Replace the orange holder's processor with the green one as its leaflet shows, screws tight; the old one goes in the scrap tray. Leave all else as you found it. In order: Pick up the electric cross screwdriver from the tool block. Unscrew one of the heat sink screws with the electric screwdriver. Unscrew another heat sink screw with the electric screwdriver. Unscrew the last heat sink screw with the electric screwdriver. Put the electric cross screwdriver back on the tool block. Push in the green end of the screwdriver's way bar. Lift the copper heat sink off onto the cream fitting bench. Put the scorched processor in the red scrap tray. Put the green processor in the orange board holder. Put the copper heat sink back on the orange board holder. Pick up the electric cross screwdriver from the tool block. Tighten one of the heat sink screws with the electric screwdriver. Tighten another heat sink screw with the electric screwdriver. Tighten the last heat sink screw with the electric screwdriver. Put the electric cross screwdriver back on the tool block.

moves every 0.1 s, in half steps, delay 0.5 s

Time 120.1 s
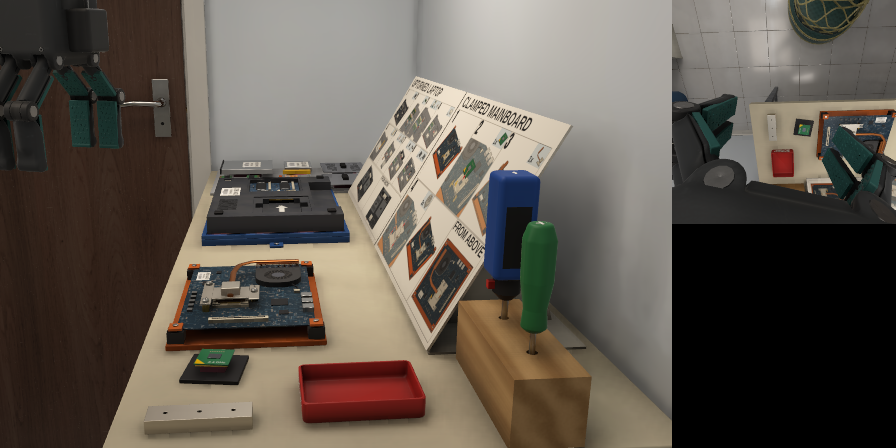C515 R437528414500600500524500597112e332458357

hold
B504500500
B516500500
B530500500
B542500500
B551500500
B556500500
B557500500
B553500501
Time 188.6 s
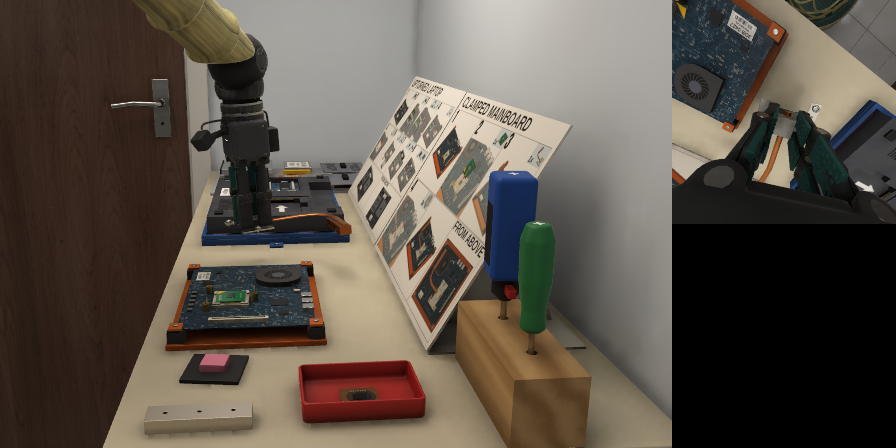C515 R469568521506600502460500591024e417460421

R496498450498464500500
R497498448498464500500e505520436
R497498448498462502500
R497498448498462502500
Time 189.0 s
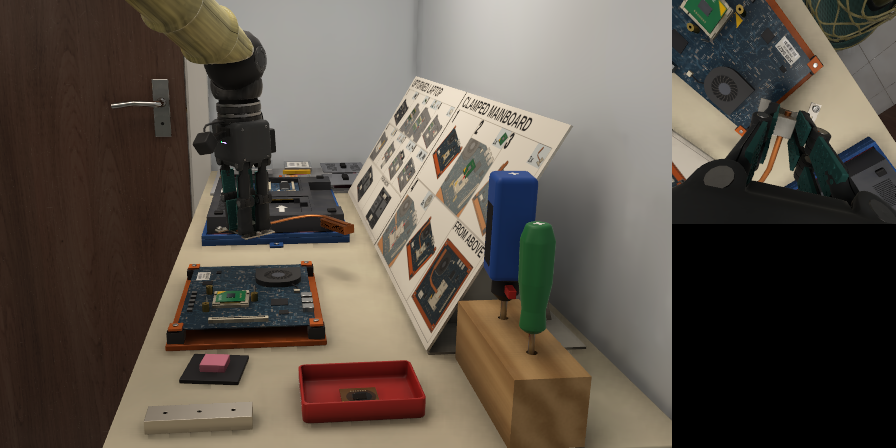C515 R469567509504600502436501577024e420463406

R497498448498464502500
R497498448498464502500
R497498448498462502500e501526440
R496498450498462500500e499526442
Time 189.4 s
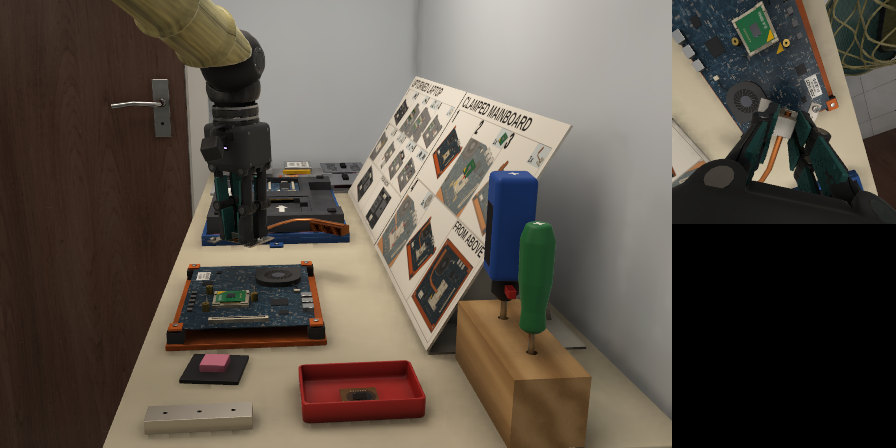C515 R468567498503600502417501555024e421467392

R497498448498464500500e495524444
R496498450498464502500
R498502456498468502500
R498508464498474502500
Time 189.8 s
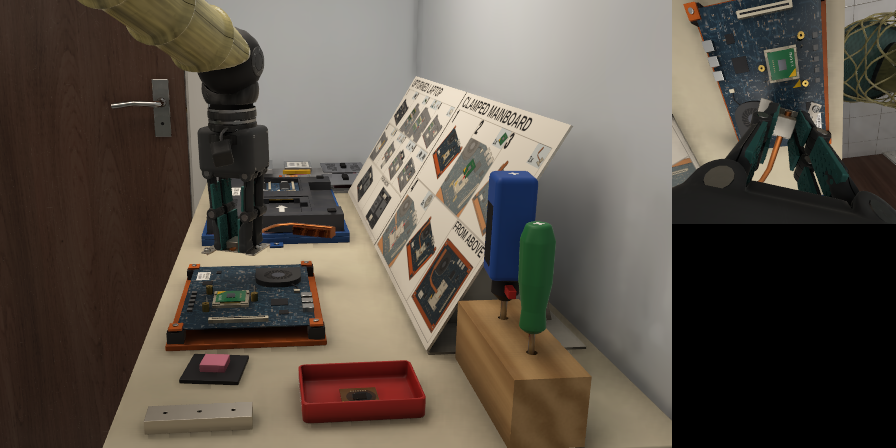C515 R467567486501600502404501529024e421472379

R497518478498484500500
R500526492
R502518500
R500506502
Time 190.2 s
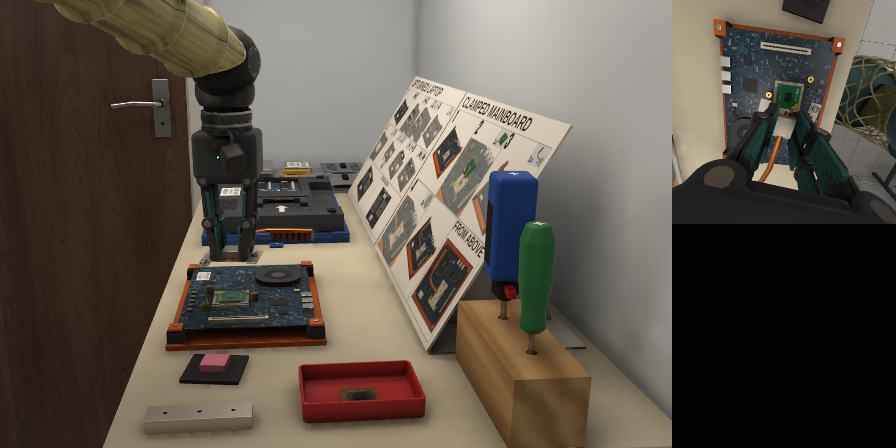C515 R467567475500600501400500502024e421477368

hold
R498500500502500500500
R500500500
R500500500e504506496
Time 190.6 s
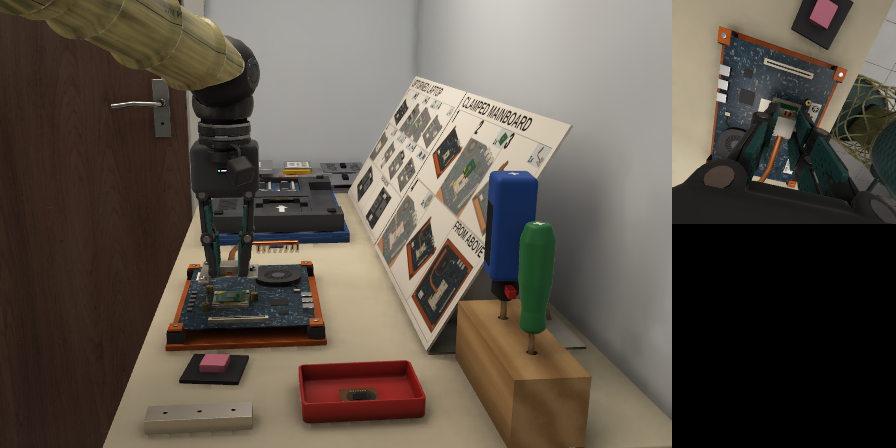C515 R467571471500600500400500492024e421479366

R500506500e506508498
R500516500e506508500
R500520500e508508502
R502518502e508506504
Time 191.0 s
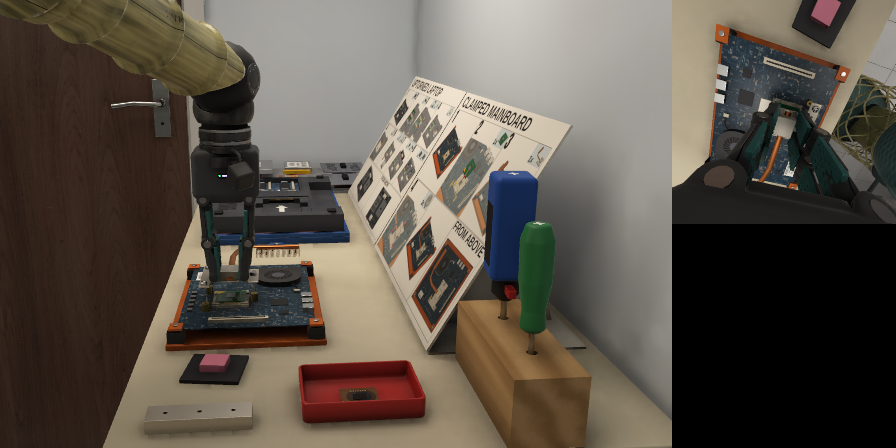C515 R467571471500600500400500492024e421479365

R502512502e506504504
R500506500e502504502
R500502500e500502500
Re502502502
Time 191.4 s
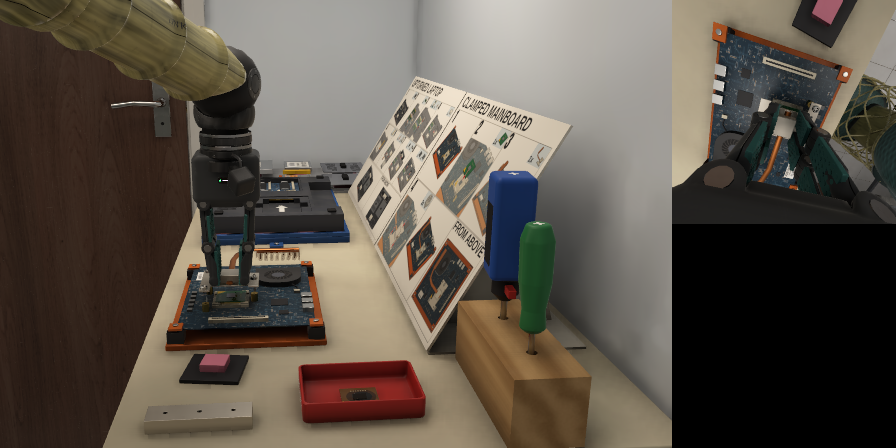C515 R467574471500600500400500492024e423481365

R498502502
R498502500
hold
hold
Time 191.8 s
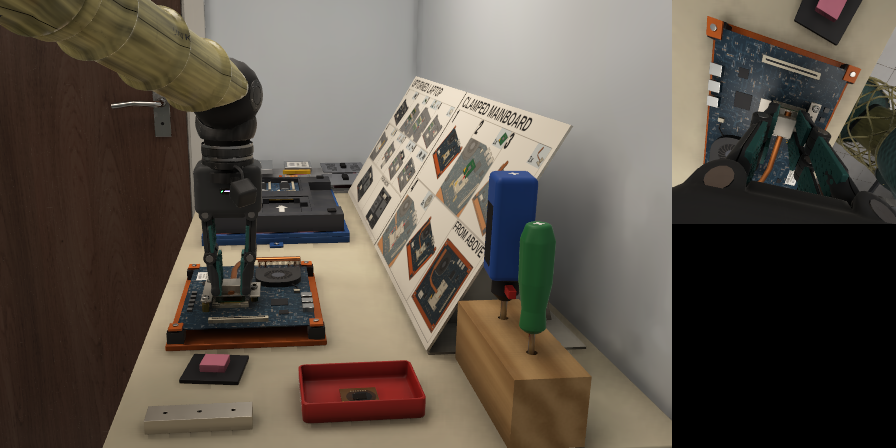C515 R467576471500600500400500492024e423482366

hold
R502500500
hold
R500500500
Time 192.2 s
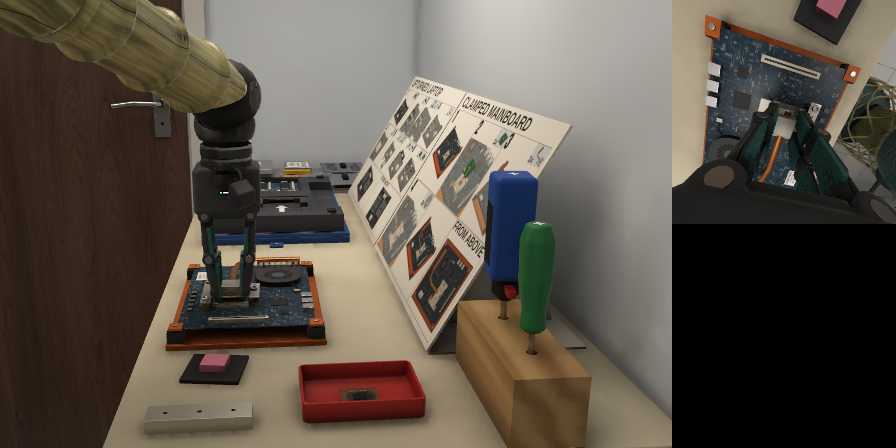C515 R467577471500600500400500492024e423482366

R500502500
hold
R500502500
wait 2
R500500500500500500510
R500500500500500500508
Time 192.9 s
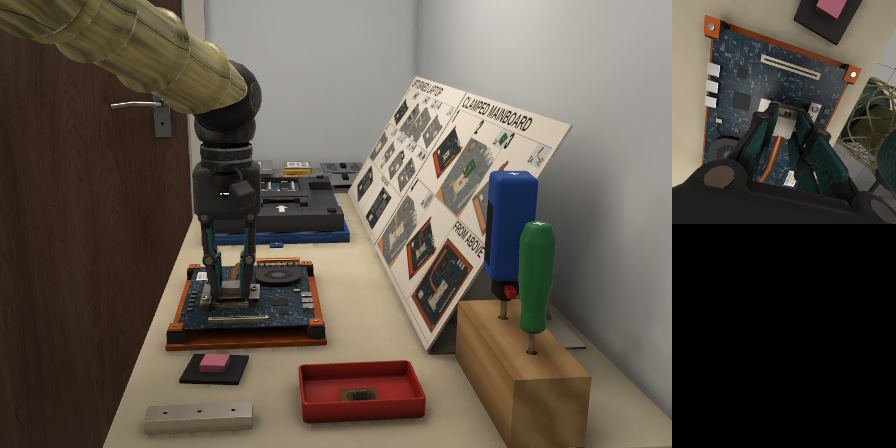C515 R467577471500600500400500492024e423482366

hold
hold
R500500502
hold
hold
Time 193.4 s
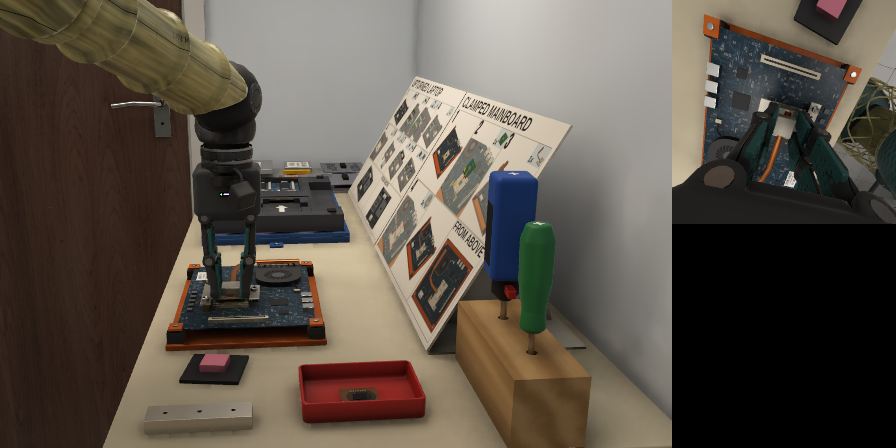C515 R467577471500600500400500492034e423482366

hold
R500484500
R500464500
R502446498500502500500e484484495
R508436494498506500503e480482495
R523434487500516500500e478480495
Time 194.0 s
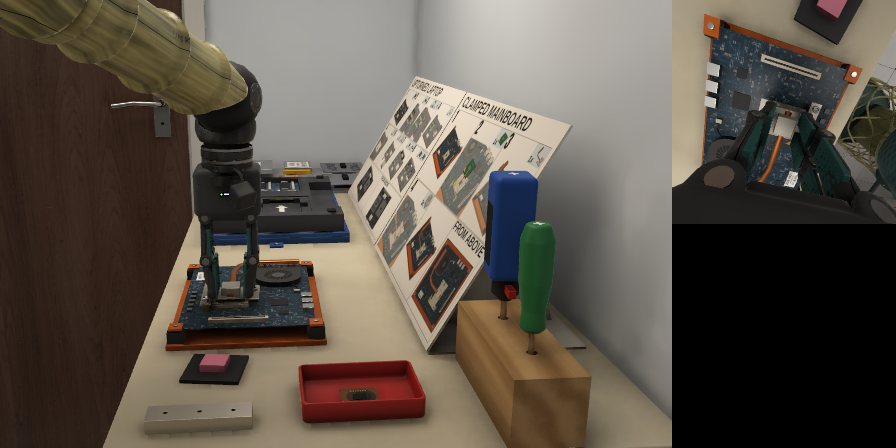C515 R467577471500600500400500492032e423482366

R535440480500526500503e480480497
R545452472500532500500e484482499
R552462471500536500504e488486501
R552464471500540500500e490486503
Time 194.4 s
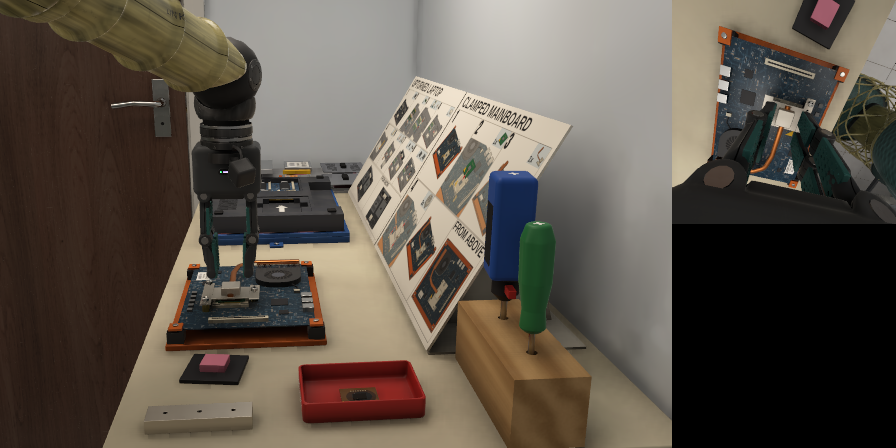C515 R468566470500600500400500494035e420478365

R552464469498540500503e490486507
R552464469498538498500e492486510
R554466469500538498504e494488510
R552466469500538500500e495488512
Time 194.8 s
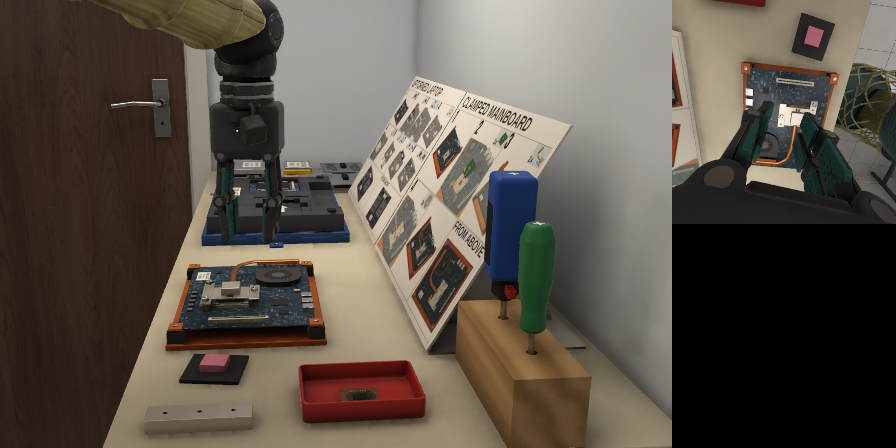C515 R477555465500600500401500517042e416475364

R552466469498538500503e497490514
R554464469498538498500
R552464469500538498504
R552464469500538500500
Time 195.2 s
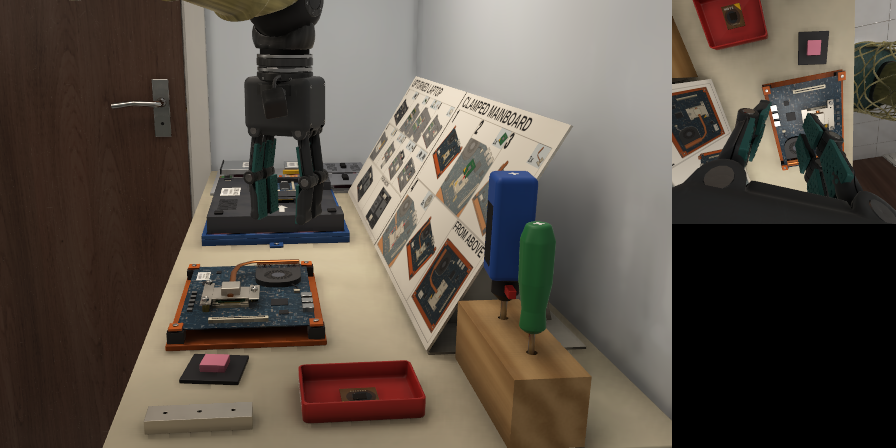C515 R489547458500600500411500545050e414472366

R552466469500538500503
R554466469498538500500e507496520
R552464469498538498504e509498520
R554466469500538498500e511498523
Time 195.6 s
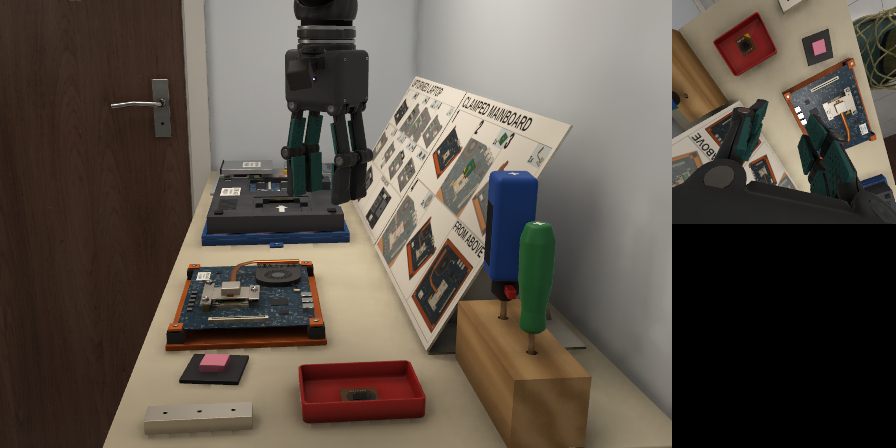C515 R500540451500600500428500569057e414470369

R554466469500538500500e513500527
R560474465498538500500e521506529
R568482461498538498500e527514529
R574494456500536498500e535522528
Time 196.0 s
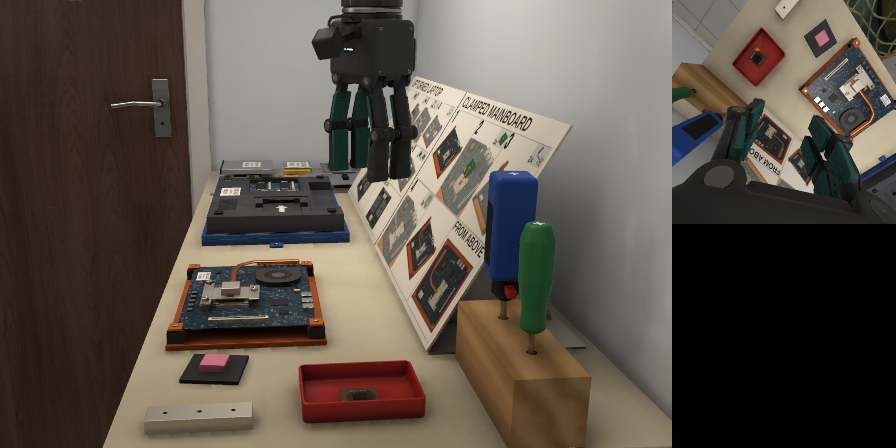C515 R512532444500600500451500587064e415469374

R574502454500534500503e539528528
R560506463498526500500e533526524
R539506478498516498500
R519502489
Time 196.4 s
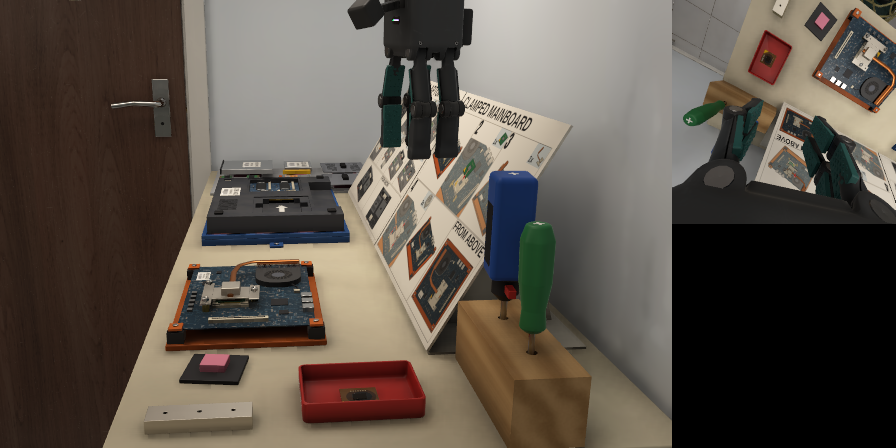C515 R526526437500600500478500598064e420470380

hold
hold
hold
hold
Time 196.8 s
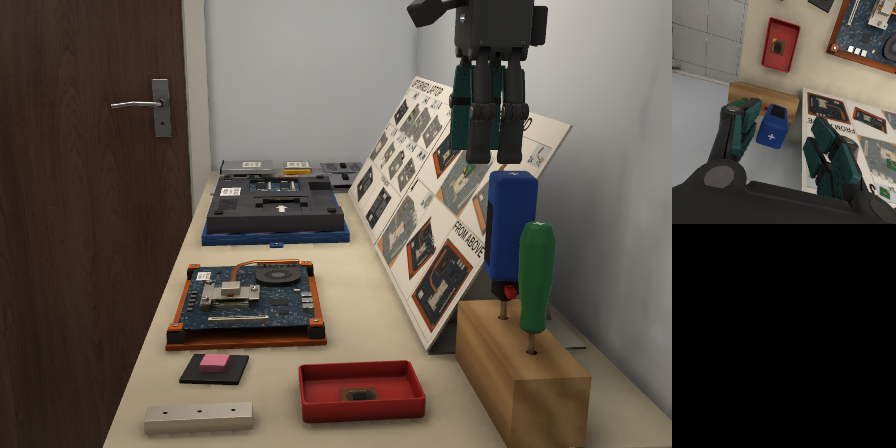C515 R539527429500600500498500600067e427476385

hold
R510508499500506500500
R518516497500510500496
R522534497502510500500
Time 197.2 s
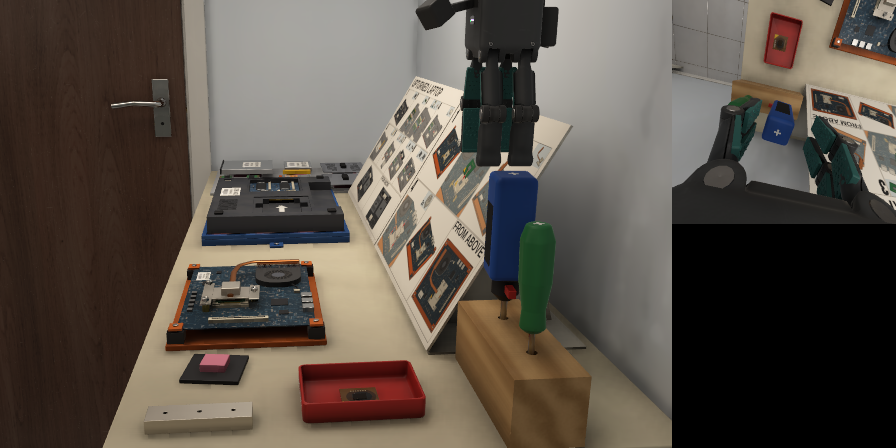C515 R539527428500600500499500600067e427476385

R518548497502508500494
R510554497500506500500
R504554500e507516486
R498544502
R498532500
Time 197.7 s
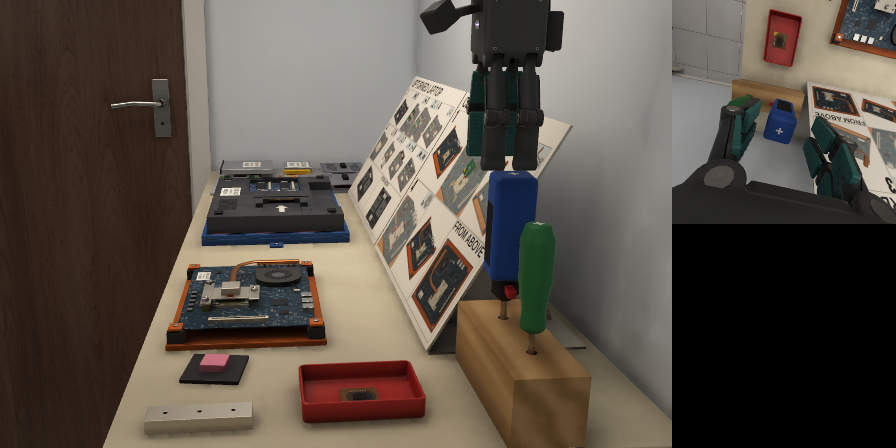C515 R542529428500600500503500600063e430478386

R500518500
R500506502500500500497
hold
R500498500500500500482
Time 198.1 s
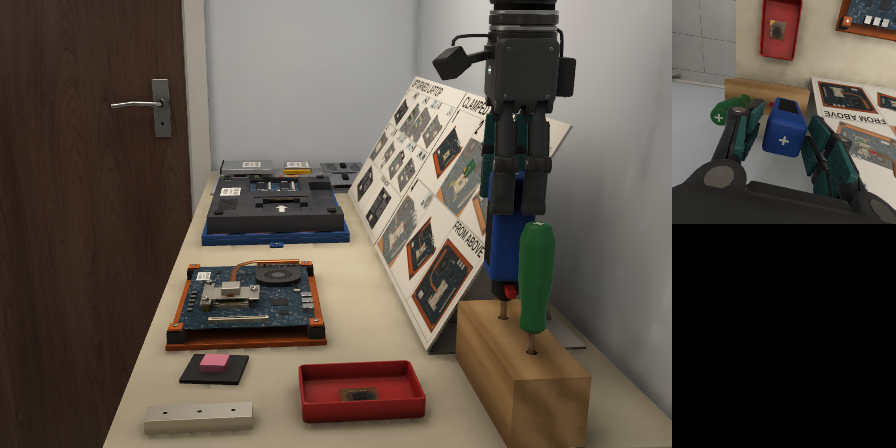C515 R544541428500600500507500600059e432482384

R500498500
hold
hold
hold
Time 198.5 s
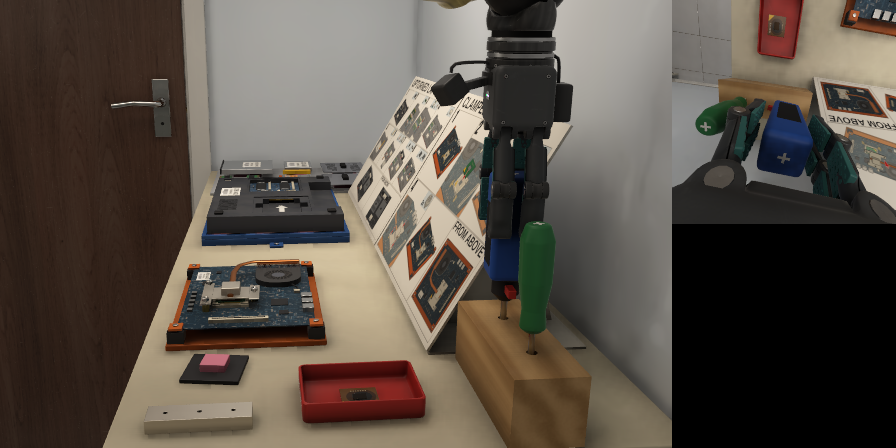C515 R544544428500600500507500600056e432482384

R500500500500500500494
hold
hold
hold
R500484500500498500500
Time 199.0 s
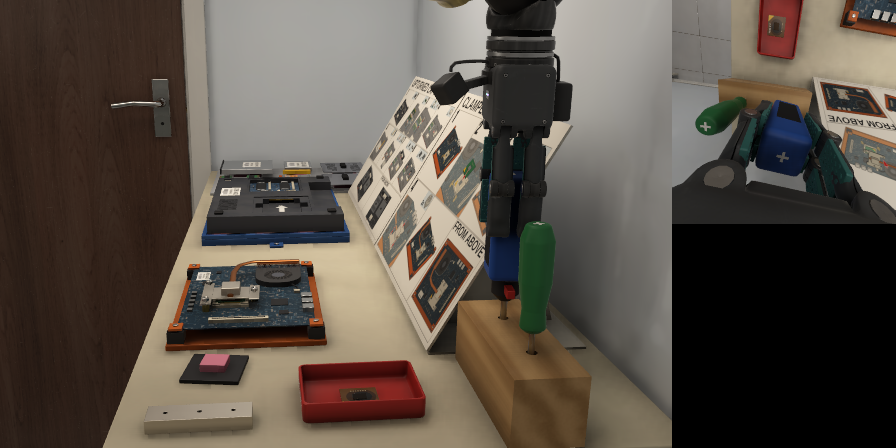C515 R544544428500600501507499600042e432482384

R500466500
R500438500500498500500
R498420502
R498410502498496500500e495486522
R494414506
